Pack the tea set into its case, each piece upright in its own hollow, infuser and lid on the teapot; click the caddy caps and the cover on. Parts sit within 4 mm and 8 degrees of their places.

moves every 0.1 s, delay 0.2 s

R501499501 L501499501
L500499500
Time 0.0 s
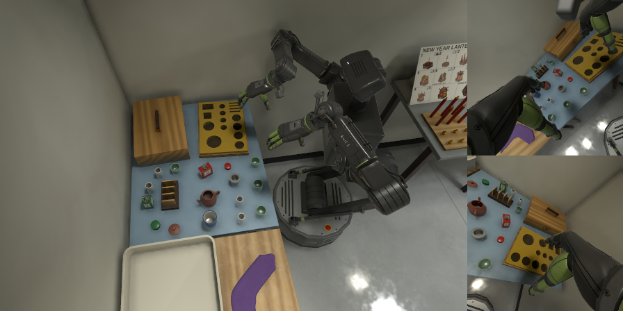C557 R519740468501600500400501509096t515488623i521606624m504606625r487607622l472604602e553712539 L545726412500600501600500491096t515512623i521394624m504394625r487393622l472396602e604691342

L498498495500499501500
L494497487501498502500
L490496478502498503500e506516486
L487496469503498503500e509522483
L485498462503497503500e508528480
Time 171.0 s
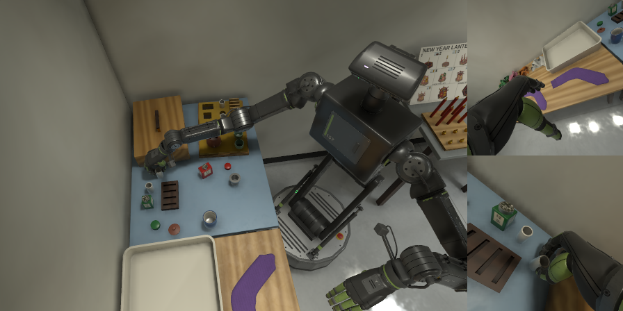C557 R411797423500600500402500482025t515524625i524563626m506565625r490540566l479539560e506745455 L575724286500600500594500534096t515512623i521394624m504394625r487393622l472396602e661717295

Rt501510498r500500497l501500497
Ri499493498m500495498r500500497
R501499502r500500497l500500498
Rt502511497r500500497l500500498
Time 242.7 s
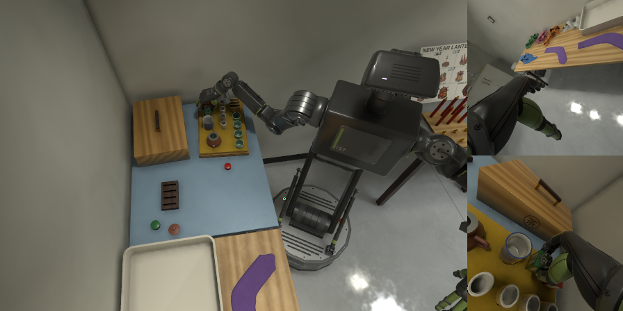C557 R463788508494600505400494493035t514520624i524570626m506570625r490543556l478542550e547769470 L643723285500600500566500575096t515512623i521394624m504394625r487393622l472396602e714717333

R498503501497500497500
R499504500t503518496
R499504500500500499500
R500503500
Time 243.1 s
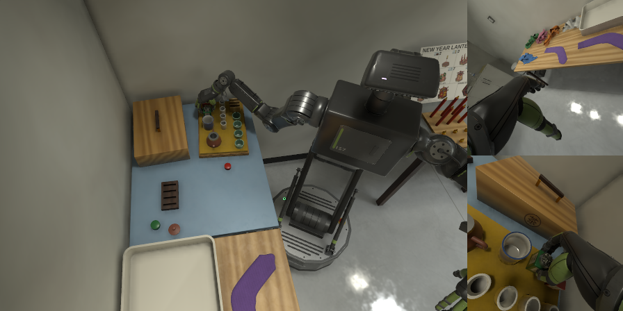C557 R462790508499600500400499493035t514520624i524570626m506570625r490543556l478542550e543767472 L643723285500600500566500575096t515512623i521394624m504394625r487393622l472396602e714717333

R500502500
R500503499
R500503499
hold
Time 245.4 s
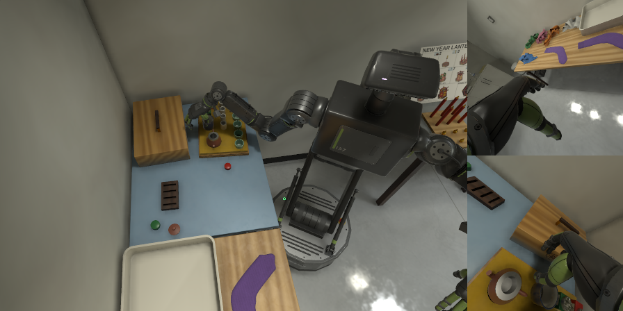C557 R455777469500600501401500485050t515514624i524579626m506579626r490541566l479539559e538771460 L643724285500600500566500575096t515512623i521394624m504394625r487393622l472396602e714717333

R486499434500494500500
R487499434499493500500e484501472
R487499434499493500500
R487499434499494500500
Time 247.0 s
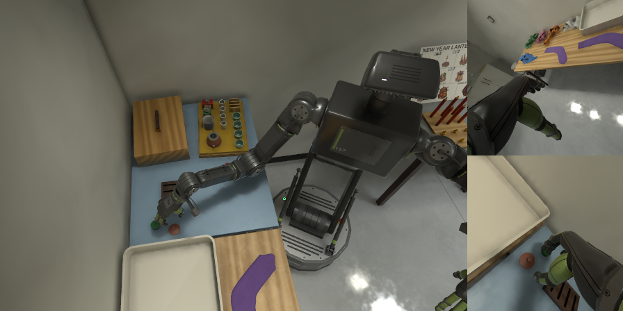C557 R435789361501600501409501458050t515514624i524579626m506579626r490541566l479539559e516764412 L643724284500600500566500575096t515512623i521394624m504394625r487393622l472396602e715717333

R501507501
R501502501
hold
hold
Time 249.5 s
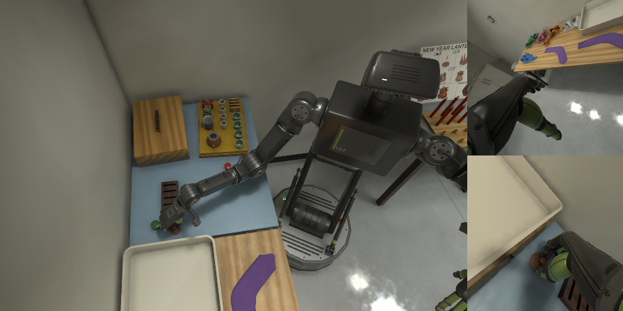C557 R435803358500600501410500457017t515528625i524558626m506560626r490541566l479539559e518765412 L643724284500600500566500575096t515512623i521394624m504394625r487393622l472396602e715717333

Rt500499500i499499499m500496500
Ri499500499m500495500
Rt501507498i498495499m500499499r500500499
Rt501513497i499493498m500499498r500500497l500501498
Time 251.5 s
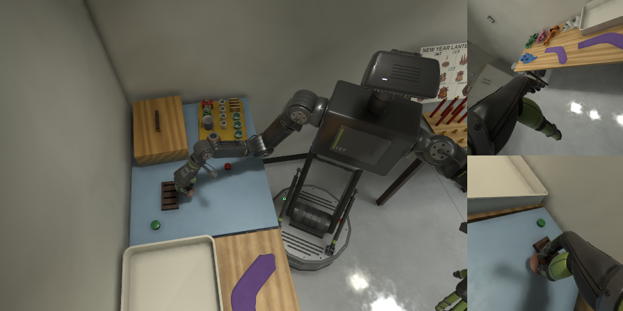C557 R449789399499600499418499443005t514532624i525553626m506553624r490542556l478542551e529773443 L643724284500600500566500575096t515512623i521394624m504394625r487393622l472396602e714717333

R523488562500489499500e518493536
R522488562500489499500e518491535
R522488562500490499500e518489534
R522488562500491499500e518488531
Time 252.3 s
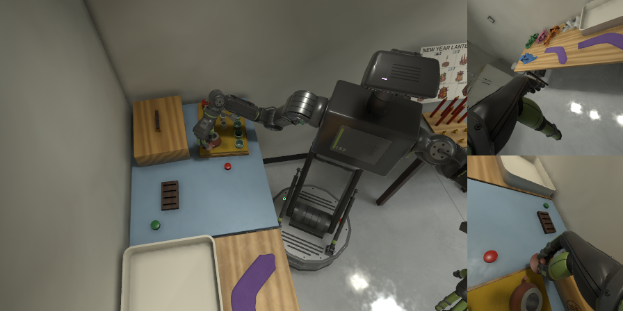C557 R468778451499600500438499421005t514532624i525553626m506553624r489543556l478542551e545766474 L643723285500600500566500575096t515512623i521394624m504394625r487393622l472396602e714717333

R507506520
R502509508i497490496m500496498
R500506502
R500502500
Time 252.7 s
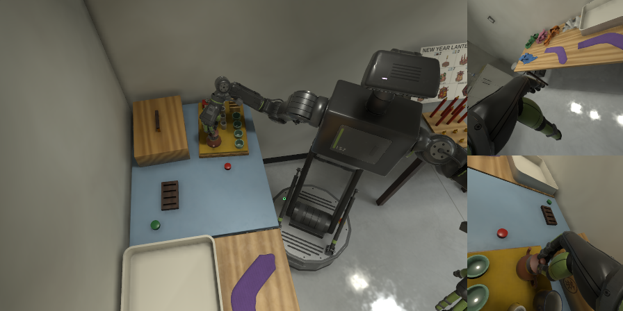C557 R473778467499600499443499418005t514532624i525553626m506553624r489543556l478542551e550763480 L644723285500600500566500575096t515512623i521394624m504394625r487393622l472396602e714717333

hold
hold
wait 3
R499500498
hold
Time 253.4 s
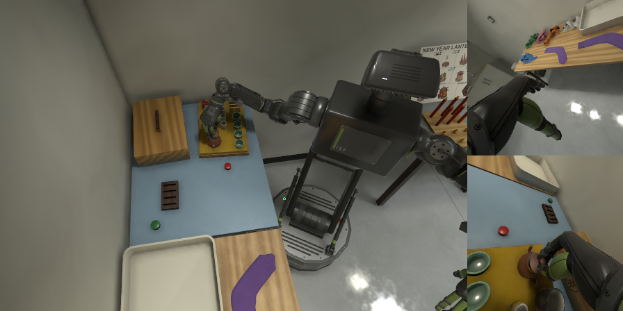C557 R473780467500600499442499418005t514532624i525553626m506553624r489543556l478542551e551763479 L643723285500600500566500575096t515512623i521394624m504394625r487393622l472396602e714717333

hold
R500499500
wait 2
R498500499497500498500
R497501499495500497500
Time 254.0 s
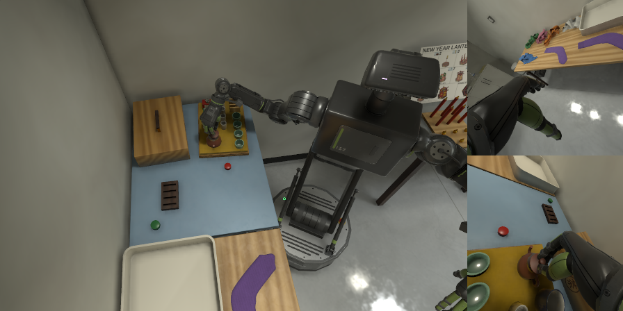C557 R473780467500600499442499418005t514532624i525553626m506553624r489543556l478542551e551763479 L643723285500600500566500575096t515512623i521394624m504394625r487393622l472396602e714717333

R498502499
R499503500
R500504500
R500504499
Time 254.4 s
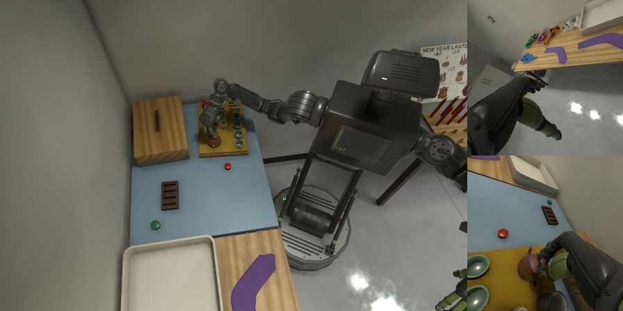C557 R472781467502600495442497418005t514532624i525553626m506553624r489543556l478542551e549763479 L643723285500600500566500575096t515512623i521394624m504394625r487393622l472396602e714717333

R500504499
R500504500
R500504500t504514496m500497499
R500504499
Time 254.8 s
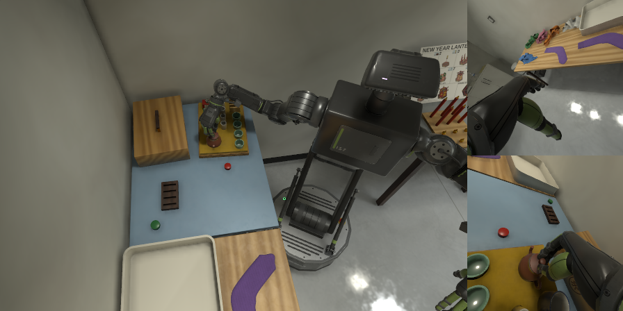C557 R472783467502600495442497418005t514532624i525553626m506553624r489543556l478542551e550763479 L644723285500600500566500575096t515512623i521394624m504394625r487393622l472396602e714717333

R500499500
R500499500
hold
hold
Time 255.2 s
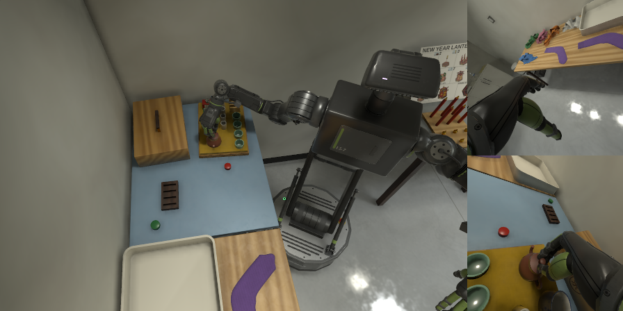C557 R473784467502600495442497418006t515532624i525553626m506553625r489543556l478542551e550763479 L644724285500600500566500575096t515512623i521394624m504394625r487393622l472396602e714717333

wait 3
Rt502507498i499495498m500498499
R500501499t500499500i500501500m500501500
Rt500498500i500502500m500503500
R500500500t500496500i500504500m500505500
R500499500t500489500i499516499m500515500r500499502l500499502
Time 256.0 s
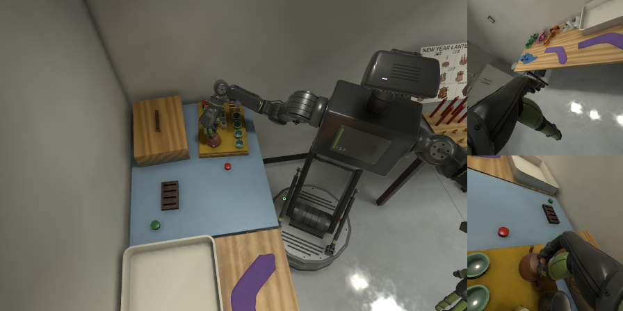C557 R472784467502600495442497418007t515532624i525554626m506553625r489543556l478542551e550764479 L644723285500600500566500575096t515512623i521394624m504394625r487393622l472396602e714717333

R499497500t500478500i499529499m500526500r500499504l501497503
R499492500t500477500i500528499m500528500r501497505l501498505
R499486498t501486500i499518500r500499506l500499503
R493481487500501500500l500500502
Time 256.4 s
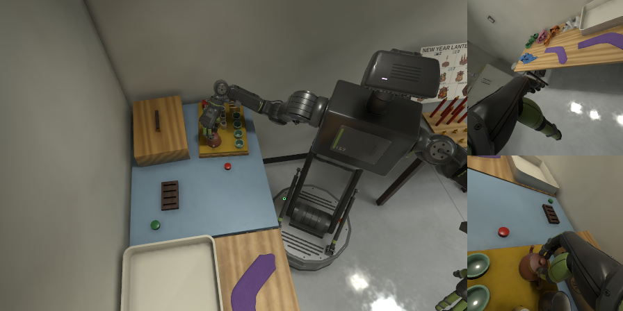C557 R472784467502600495442497418034t514520625i525570626m506569625r490541558l478540553e550763479 L643723285500600500566500575096t515512623i521394624m504394625r487393622l472396602e714717333

R485479475500502500500i499501500m500502501r500501503l500500502
R476487460500503500500r500500502
R470498449500505500500r500500502l501500502
R468505445500507501500l501500502e474509476
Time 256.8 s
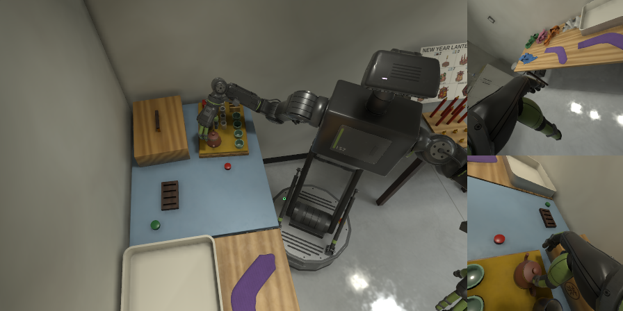C557 R469776461502600495441497419066t515506625i524587626m506587625r490540564l478539557e545762479 L644723285500600500566500575096t515512623i521394624m504394625r487393622l472396602e714717333

R468508445501508501500e475509473
R469509446501509501500
R469510446501510501500
R469510446500510501500
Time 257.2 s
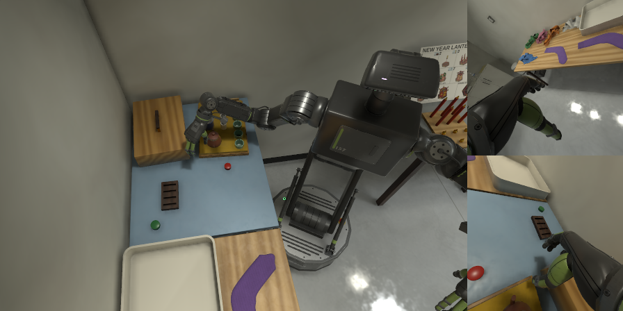C557 R457778439502600496434498425066t515506625i524587625m506587626r490540566l479539559e534765470 L643724285500600500566500575096t515512623i521394624m504394625r487393622l472396602e714717333

R469510446500510501500
R468510446501510501500
R469510446501510501500e475498460
R469510446501510501500e476496456
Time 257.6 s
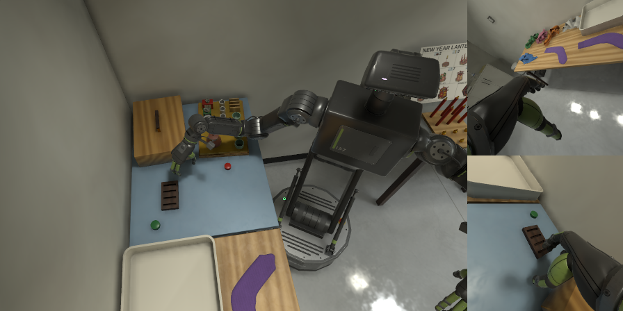C557 R443783415501600497424499435066t515506625i524587625m506587626r490540566l479539559e523766457 L643724285500600500566500575096t515512623i521394624m504394625r487393622l472396602e714717333

R469510446501510501500e476493455
R469510446500509501500e477489453
R470511446500508501500
R472513450500507501500
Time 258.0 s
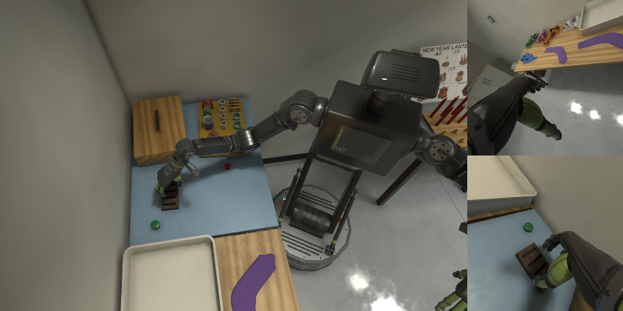C557 R430787392501600499415500447066t515506625i524587625m506587626r490540566l479539559e512764439 L643724284500600500566500575096t515512623i521394624m504394625r487393622l472396602e714717333

R475515456500505501500
R481517465500503501500
R487518475500502501500
R493516486
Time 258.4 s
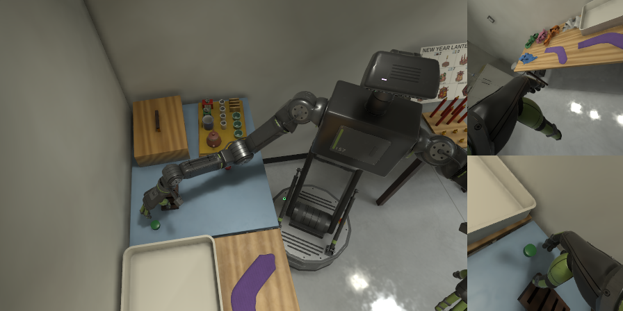C557 R418793370501600500410500456066t515506625i524587625m506587626r490540566l479539559e503756420 L643724284500600500566500575096t515512623i521394624m504394625r487393622l472396602e715717333

R498512494
R501506499
R501502500
hold
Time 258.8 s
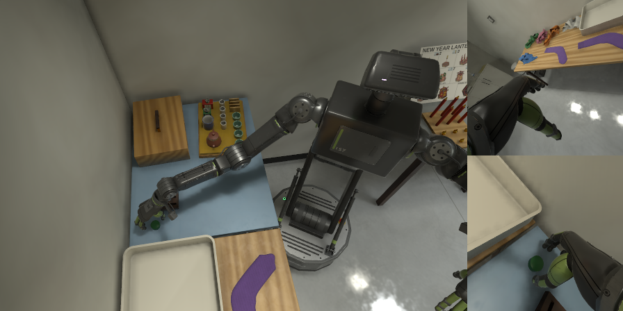C557 R413800363500600500409500458066t515506625i524587625m506587626r490540566l479539559e501751412 L643724284500600500566500575096t515512623i521394624m504394625r487393622l472396602e715717333

hold
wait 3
R501498502
hold
hold
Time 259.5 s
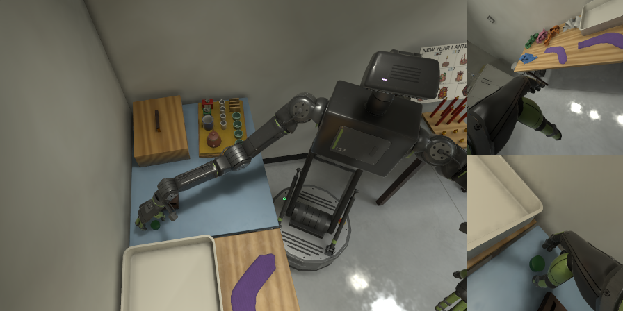C557 R414800363500600500409499458066t515506625i524587625m506587626r490540566l479539559e501751412 L643724284500600500566500575096t515512623i521394624m504394625r487393622l472396602e715717333

hold
R501505501t500504500i500495500m500495500
R501512501
R501513501501500499500t500504500i500495500m500495500
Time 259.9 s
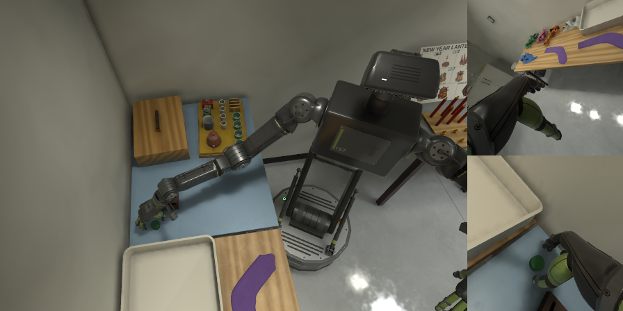C557 R414800363500600500409499458066t515506625i524587625m506587626r490540566l479539559e501751412 L643724284500600500566500575096t515512623i521394624m504394625r487393622l472396602e715717333

R501509501t499504500i500495500m500495500
Rt499504500i500495500m500494500
R501501501t500504500i500495500m500494500
Rt500504500i500495500m500494500
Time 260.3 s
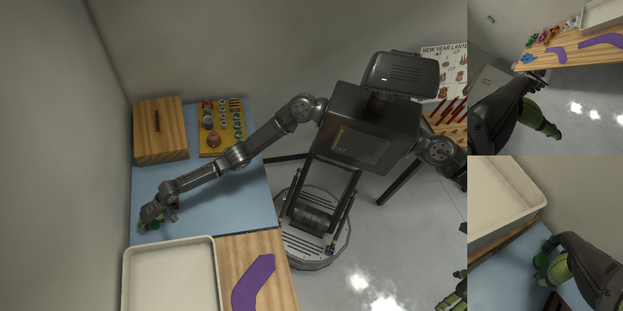C557 R414806363501600501409501458054t515511625i523580625m506580626r490540566l479539559e501751411 L643724284500600500566500575096t515512623i521394624m504394625r487393622l472396602e715717333

Rt500504500i500495500m500494500
Rt500504500i500495500m500494500
Rt500504500i500495500m500494500
Rt500505500i500495500m500494500
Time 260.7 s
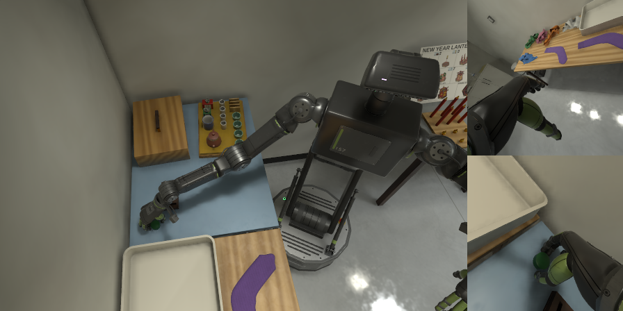C557 R414806363501600501409501458042t515516625i523573625m506572626r490540566l479539559e501751411 L643724284500600500566500575096t515512623i521394624m504394625r487393622l472396602e715717333

Rt500505500i500495500m500494500
Rt500501500i500494500m500499500
Rt501512498i500495499m500494498r500500499
Rt502525494i499490497m500489495r500500497l500500498
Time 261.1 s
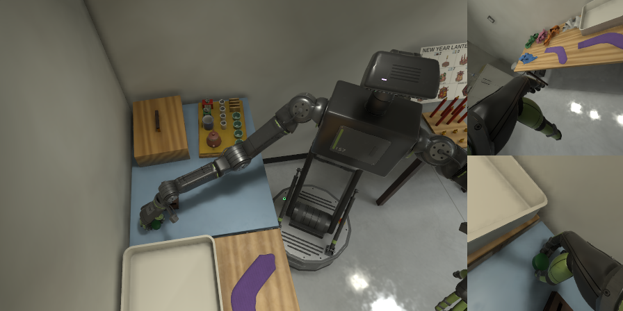C557 R414806363501600500409501458034t515518625i524568626m506567626r490540566l479539559e501751411 L643724284500600500566500575096t515512623i521394624m504394625r487393622l472396602e715717333

Rt503531491i498488496m500487494
Rt502524493i498490496m500489495r500500497l501500497
Rt502523494r500500497
R501498501i498489497l501501498
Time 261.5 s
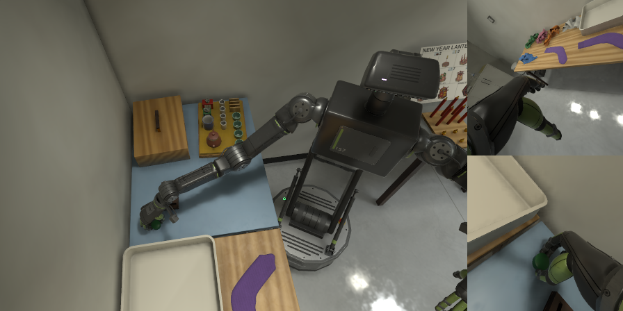C557 R414806363501600500409501458031t515521624i524568626m506566625r490540563l479539557e501751411 L643724284500600500566500575096t515512623i521394624m504394625r487393622l472396602e715717333

R500493501499500501500r500500497l500501498
R500485501
R502473506r500501497l500500498
R504462512
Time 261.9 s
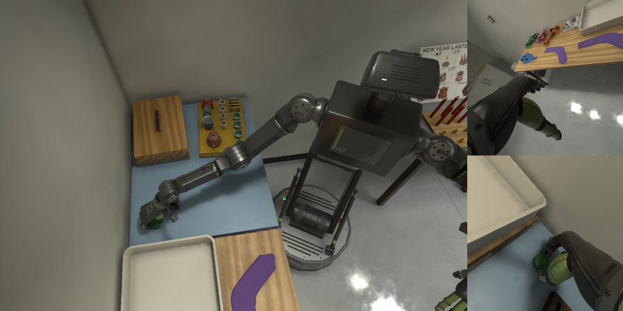C557 R414804363500600500409500458031t515521624i524568625m507566625r490540560l479540554e501751412 L643724284500600500566500575096t515512623i521394624m504394625r487393622l472396602e715717333

R509457525t502525494i499488497r500501498l500501498
R514457539500501500500t502528492i498487496m499487495r500501498
R518464550t503531490i498485495m499485494
R520472555500502499500t503532489i498484495r500501499l500501499
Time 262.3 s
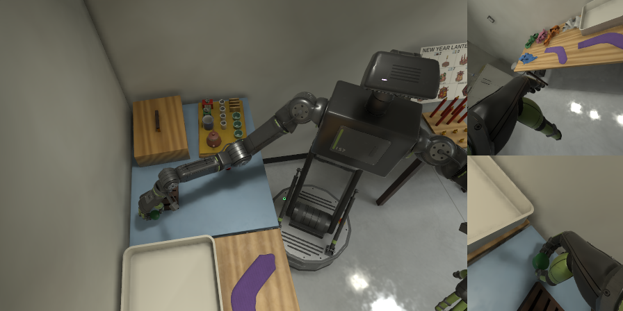C557 R416788370499600500409499458031t515521624i524568625m507566625r490541558l478541552e502754418 L643724284500600500566500575096t515512623i521394624m504394625r487393622l472396602e715717333

R520480558500503499500r499501499
R521485560500503499500e516512534
R522489562500503499500
R522491562500504499500
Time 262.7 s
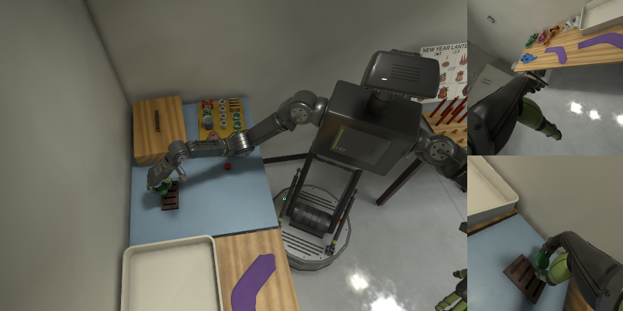C557 R424778394499600499408498461030t515522624i525568625m506566625r490542556l478542551e506760434 L643724284500600500566500575096t515512623i521394624m504394625r487393622l472396602e715717333

R522494561501504499500
R522496562501504499500
R522498562500504499500
R522499562500504499500
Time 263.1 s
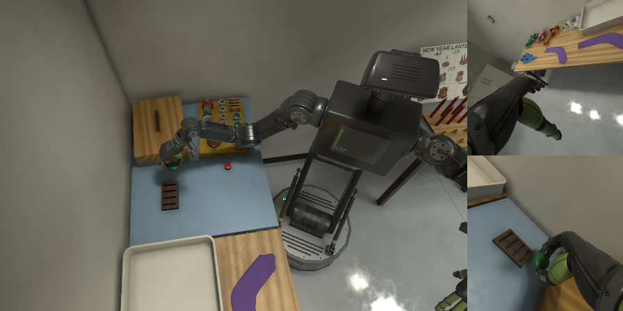C557 R433774420499600500406499466030t515522624i525568625m506566625r489543556l478542551e515765448 L643724284500600500566500575096t515512623i521394624m504394625r487393622l472396602e714717333

R522500562500504499500
R522500562500504500500
R522500562501504500500
R522500561501504499500
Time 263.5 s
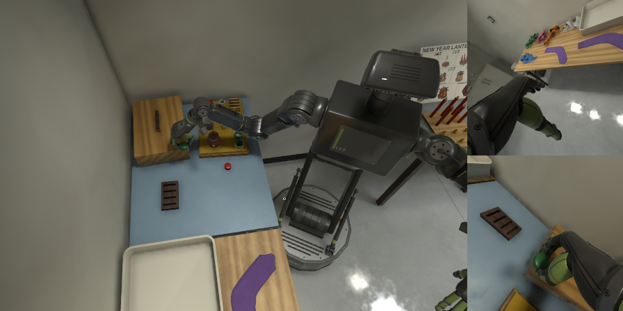C557 R442774447499600499404499472030t515522624i525568625m506566625r489543556l478542551e525767459 L643724284500600500566500575096t515512623i521394624m504394625r487393622l472396602e714717333

R522500561500504499500
R522500561500504500500e516496517
R521500560501504500500
R521501560501503499500
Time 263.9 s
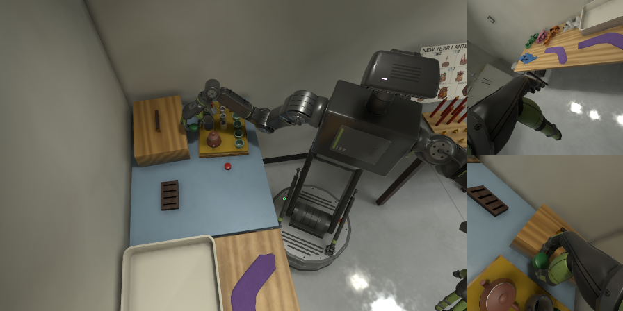C557 R451774473499600499403499477030t515522624i525568625m506566625r489543556l478542551e535766469 L643724285500600500566500575096t515512623i521394624m504394625r487393622l472396602e714717333

R520504556500503500500
R518507550500502500500
R514512539
R510516528501501500500
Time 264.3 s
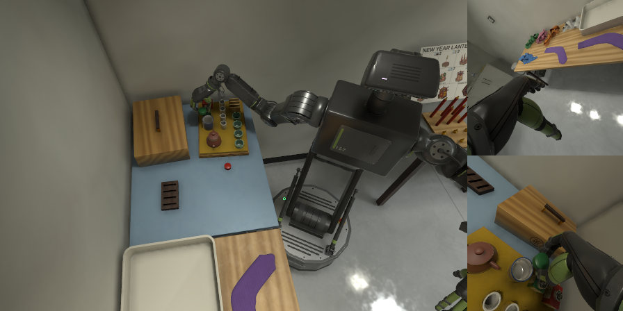C557 R460775498499600499402499482030t515522624i525568625m506566625r489543556l478542551e541763477 L643723285500600500566500575096t515512623i521394624m504394625r487393622l472396602e714717333

R505516514
R502512504
R500506499
hold
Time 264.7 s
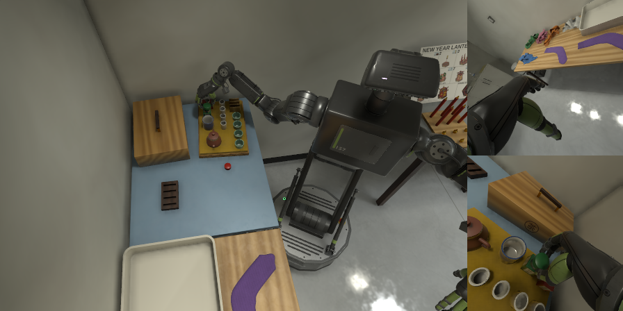C557 R463781509499600499402499483030t515522624i525568625m506566625r489543556l478542551e545762480 L644723285500600500566500575096t515512623i521394624m504394625r487393622l472396602e714717333

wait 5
R499500499
R499500498
hold
hold
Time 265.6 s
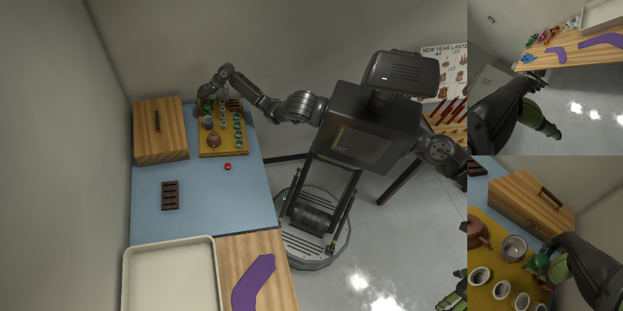C557 R463783509499600500401499483030t515522624i525568625m506566625r489543556l478542551e545762479 L643723285500600500566500575096t515512623i521394624m504394625r487393622l472396602e714717333

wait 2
R500501500500500499500
R499503500t504532490i496483495
R498503500500500499500
R498502500
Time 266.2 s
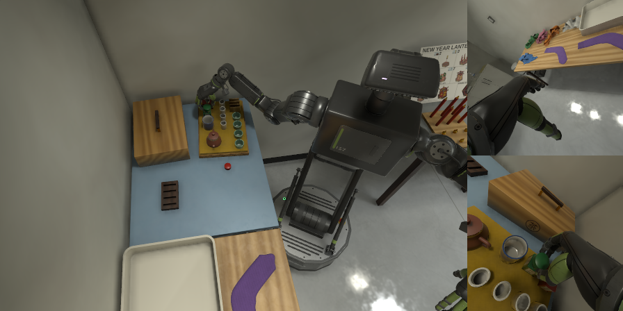C557 R463783508500600500401499483030t515522624i525568625m506566625r489543556l478542551e545762479 L643723285500600500566500575096t515512623i521394624m504394625r487393622l472396602e714717333

R498502501
R499503501
R500504500
R500505499
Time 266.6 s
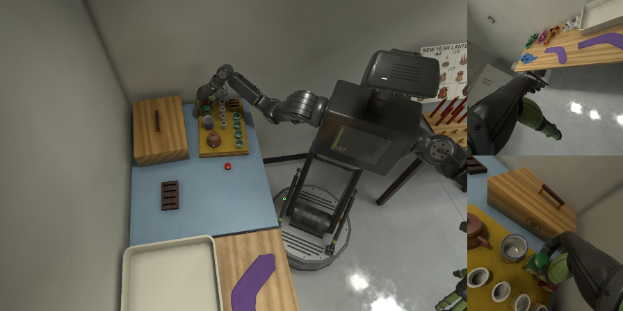C557 R462785509500600499401500483031t516521624i523568625m506566625r489543556l478542551e544762479 L643723285500600500566500575096t515512623i521394624m504394625r487393622l472396602e714717333

R500505499
R500504499t502532490
R500504499
R500506499e498503495
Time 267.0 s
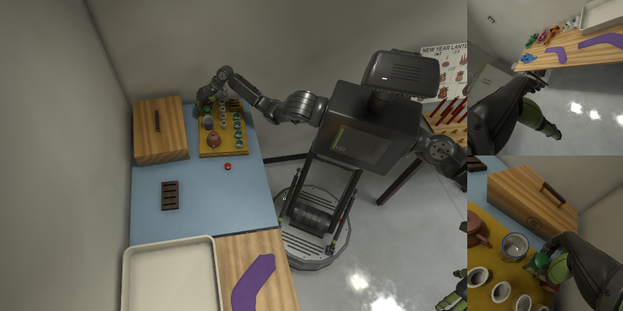C557 R462787509500600499401500483031t516521624i523568625m506566625r489543556l478542551e545762479 L643723285500600500566500575096t515512623i521394624m504394625r487393622l472396602e714717333

R500507499
R500509499
R500511499t501532490
R500512499
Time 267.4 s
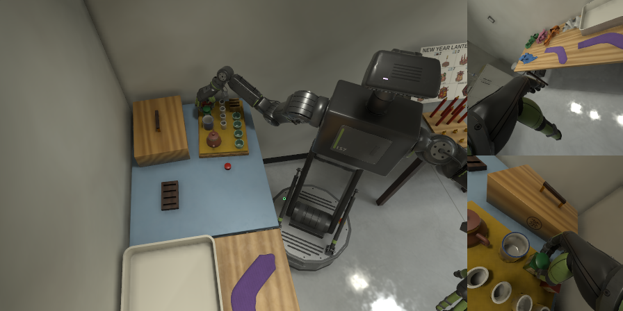C557 R462787509500600500401500483031t516521624i523568625m506566625r489543556l478542551e544763478 L644724285500600500566500575096t515512623i521394624m504394625r487393622l472396602e714717333

R498501500500500500500
R499500500500500499500t503533489i499485495
hold
hold
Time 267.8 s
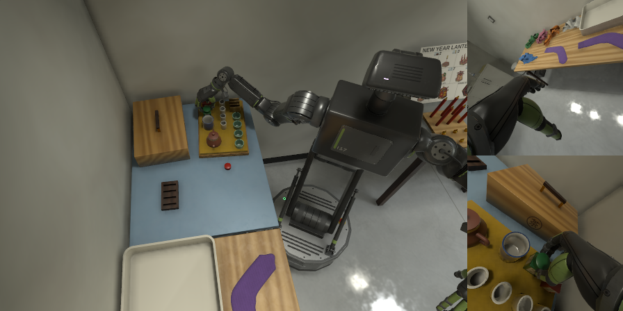C557 R462787509499600500401499483031t515521624i522567625m506566625r489543556l478542551e544763478 L644724284500600500566500575096t515512623i521394624m504394625r487393622l472396602e714717333

hold
hold
R501502499499500499500t503528492i498487497m500487495
Rt501512498i499495499m500494498
R500502499t500499500i500501500m500501500
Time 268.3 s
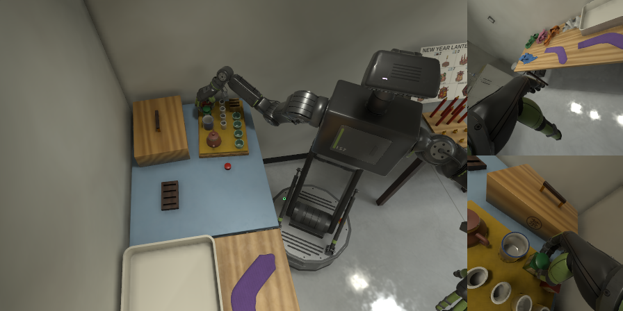C557 R462787509500600500401500483030t515521624i523567625m506566625r489543556l478542551e544763478 L644723285500600500566500575096t515512623i521394624m504394625r487393622l472396602e714717333

Rt500497500i500502500m500503500
R501501499t500496500i500504500m500504500
R501499499t500488500i500515500m500516500r500500503l501498502
R500492499t500489500i500515500m500520499r500499504l500499503
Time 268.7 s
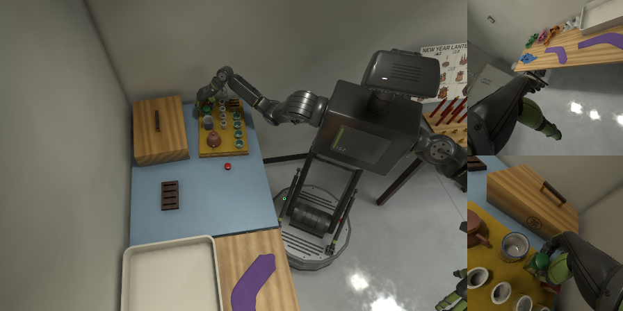C557 R462788509500600499401500483035t515519624i523569625m506568625r489543556l478542551e544763478 L644723285500600500566500575096t515512623i521394624m504394625r487393622l472396602e714717333

R500484498t500494500i500510500m501513500r500498507l501498506
R504477487500497500500m501503500l500500504
R509475474500493500500t500501500r500501503l500500502
R514480462500486500500m500498500r500500502l500500502
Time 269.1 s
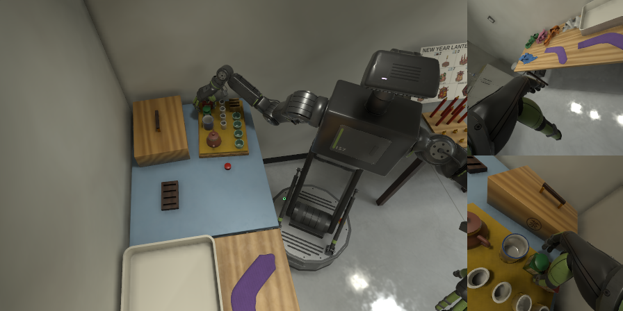C557 R462785508501600499401500483062t515508624i523584625m506586625r490541560l478540555e544762479 L643723285500600500566500575096t515512623i521394624m504394625r487393622l472396602e714717333

R516489454500480500500r500500502
R517495451500475500500r500499502
R516498453500473500500l501500501e511501500
R515499455499471500500e513495508
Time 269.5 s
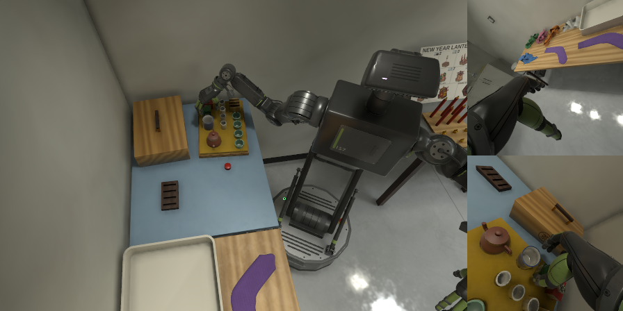C557 R468777494500600500406500465060t515509624i523584625m506584625r490541564l478540558e548764478 L644723285500600500566500575096t515512623i521394624m504394625r487393622l472396602e714717333

R515500456499470499500e513489516
R515500457499470499500l500499501e509490515
R516501457499471500500e506489514
R515504455499471500500e502492509
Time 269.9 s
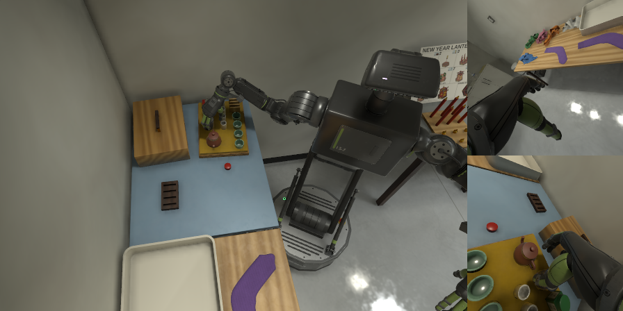C557 R475776474500600501429501430060t515509624i523584625m506584625r490540566l479540559e553762480 L643724285500600500566500575096t515512623i521394624m504394625r487393622l472396602e714717333

R515507454500472500500e497496504
R515512454500473500500e497494506
R516518454499476499500e498497503
R515527459499483499500
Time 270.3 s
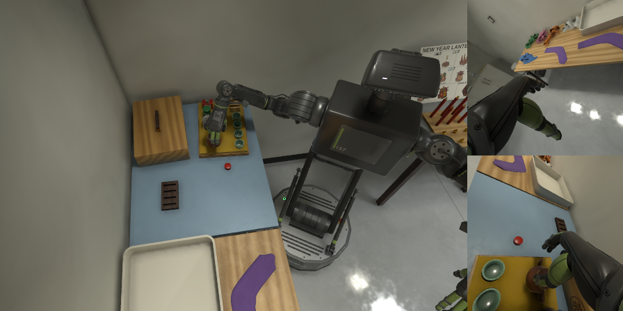C557 R482778456500600501465501407060t515509624i523584625m506584625r490540566l478539560e554759484 L644723285500600500566500575096t515512623i521394624m504394625r487393622l472396602e714717333

R512534464499490500500
R508535476
R505532487500499500500
R502524495
